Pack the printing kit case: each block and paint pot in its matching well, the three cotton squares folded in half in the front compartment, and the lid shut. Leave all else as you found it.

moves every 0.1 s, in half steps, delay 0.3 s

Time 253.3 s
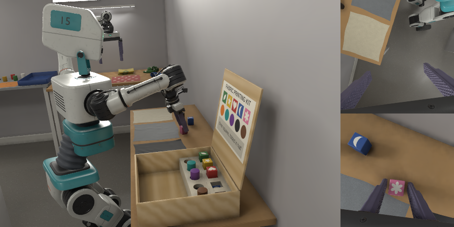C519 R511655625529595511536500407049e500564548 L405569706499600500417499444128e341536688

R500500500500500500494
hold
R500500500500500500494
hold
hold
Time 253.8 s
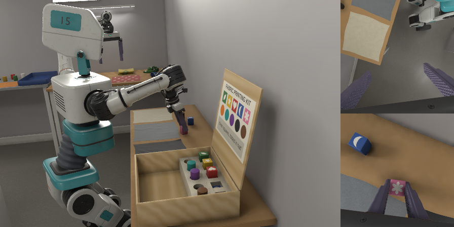C519 R511655625529595511536500407033e500564548 L405569706499600500417499444128e341536688

hold
R500486500
R500472500
R498458496
R501450490
R502442476500502500500
R504442456500504500500
R506448438498506500500e492472439
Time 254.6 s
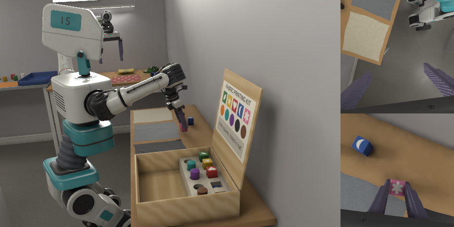C519 R511650625529595511536500407033e499561546 L405569706499600500417499444128e341536688

R509456429498506500500e491476431
R510464423498506500500
R510470421500506500500
R512474419
R512476417498504500500
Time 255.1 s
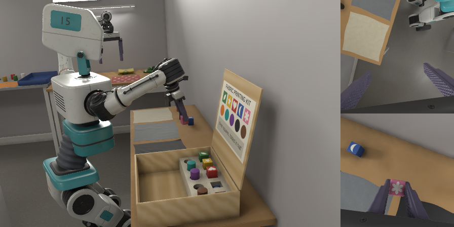C519 R512635612530595510533500406033e497555532 L405569706500600500417499444128e341536688

R510480417498504500500
R510482417498504502500
R511484415498504502500e474522421
R511486415498504500500
R511486415498506500500
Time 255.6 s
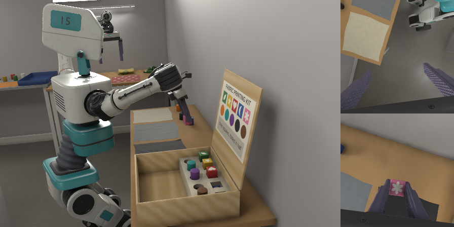C519 R515628589530595510529500404033e494557508 L405569706500600500417499444128e341536688

R513488415
R513490415500504500500
R511492415498506500500
R511496415
R513496415498504500500
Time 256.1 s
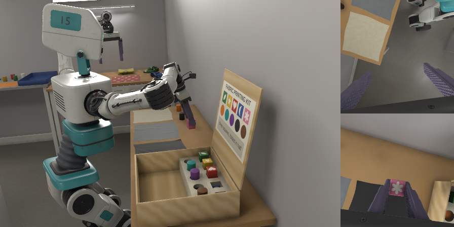C519 R518624565530595508526500403033e485568486 L405569706500600500417499444128e341536688

R513498413500504500500
R513496415500504500500
R513498415498504500500
R513498415498504500500
R513498415498504500500
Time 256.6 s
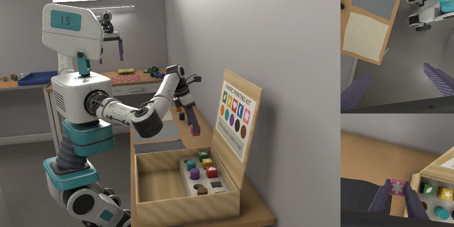C519 R521622541530595508522501402033e474586472 L405569706500600500417499444128e341536688

R513498415498504500500e465530484
R515498413498504500500e462516482
R513498413e460506482
R513498415498504500500e458496480
R513498415e456490479
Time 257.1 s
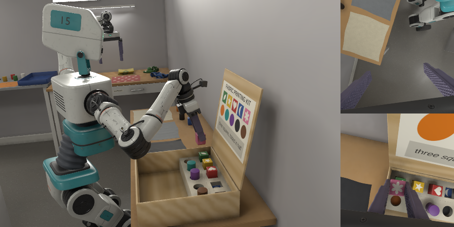C519 R525622515530595506519501402033e461600465 L405569706500600500417499444128e341537688

R515498415498504498500e458484482
R515498415e461480484
R515500415500504500500e467472487
R515498415500504500500e471474489
R515498415e484486494
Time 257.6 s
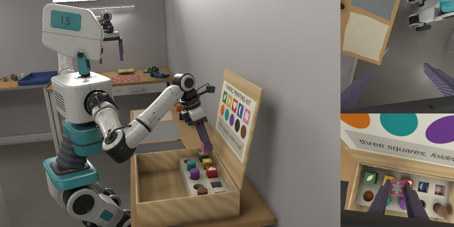C519 R528621491531595505516500401033e450597460 L405569706499600500417499444128e341536688

R515500415498504498500e498500500
R516510417
R518522423
R514540443
R510552465498500500500
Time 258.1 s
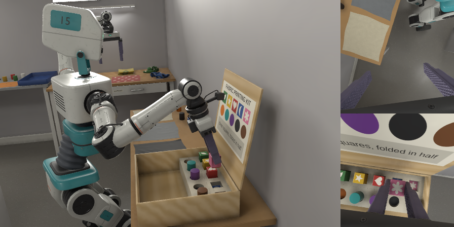C519 R532621470531595505513500401033e446594459 L405569706500600500417499444128e341536688

R504552484
R500544498500500500500
R500534502e494514499
R500522500e496510500
R500510500
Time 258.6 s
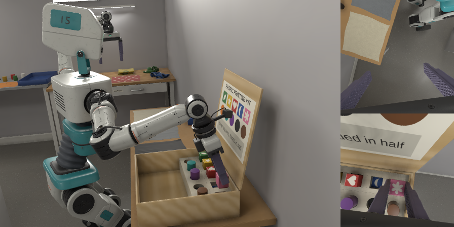C519 R535632456531595504513500401033e444594458 L405569706500600500417499444128e340536688

hold
hold
hold
hold
R498502500
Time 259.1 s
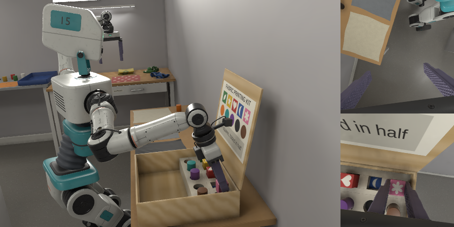C519 R535637457531595504513500401033e443596458 L405569706499600500417499444128e341536688

R498506502
R498508500
R500508500
R500508500
R500508500
R500510500
R498510500
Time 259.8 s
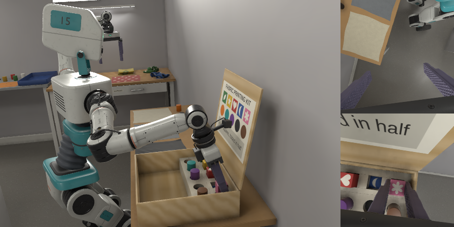C519 R535639457531595504513500401033e442596458 L405569706499600500417499444128e341536688

R498508500
R500508500
R500508500
R500506500
R500504500
